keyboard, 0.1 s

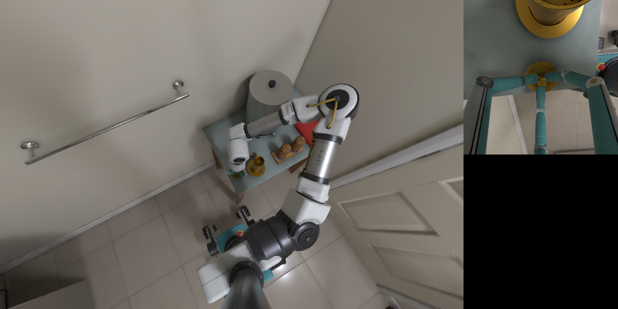R 22 942 262, -1 100 0, -14 0 -99, 10, tips 0 -10 198, 12 6 199, -10 5 199. Base. Camera 985, 0 93 36, 100 0 0

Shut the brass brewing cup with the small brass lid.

> d5 r22 w1 x10
